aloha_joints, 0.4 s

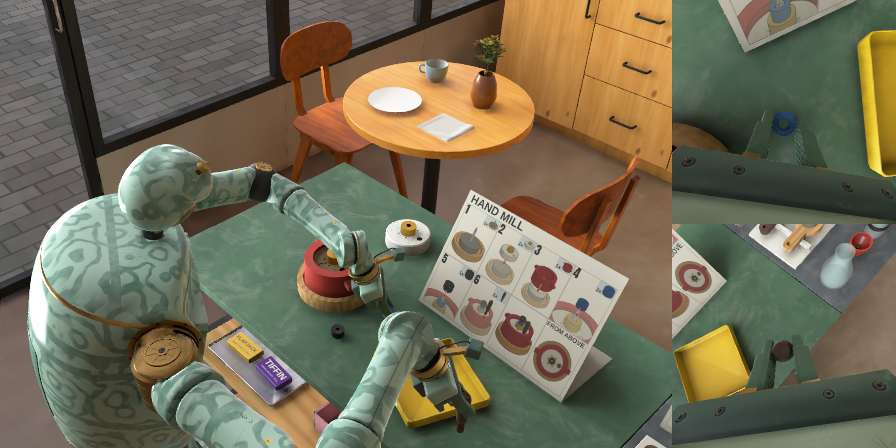R joints 108 64 -88 113 -143 95 33, 580 -339 990, 54 -12 -83, -20 -98 1, 21. L joints 86 30 -91 92 76 -78 -104, 608 111 797, 42 -10 -90, -26 -97 -1, 26. Torso joints 239. Base. Camera 115 -1107 2034, 23 77 -60, 96 -29 0
[1.494, 0.528, -1.582, 1.613, 1.329, -1.362, -1.811, 0.24, 1.881, 1.125, -1.531, 1.971, -2.498, 1.662, 0.574, 0.19, 0.239, 0.000, 0.000, 0.000]

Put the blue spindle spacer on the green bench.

[1.456, 0.519, -1.590, 1.587, 1.276, -1.320, -1.822, 0.00, 1.880, 1.125, -1.530, 1.971, -2.498, 1.661, 0.574, 0.00, 0.239, 0.000, 0.000, 0.000]
